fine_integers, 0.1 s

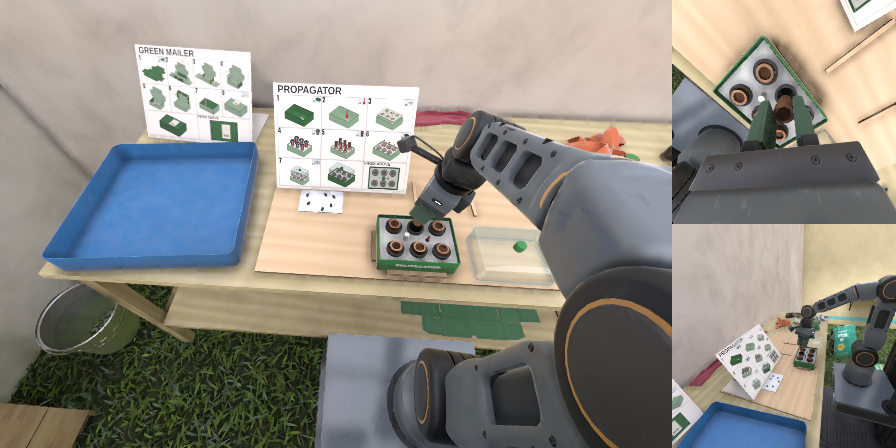R 377 18 114, 13 22 -97, 86 -50 0, 24. Base. Camera 13 171 553, 59 3 -81, 6 -100 0
37718,1757,11418,-25966,-14902,-3343,2391,0,0,0

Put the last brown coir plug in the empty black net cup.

37763,1814,10063,-25964,-14903,-3344,2275,0,0,0
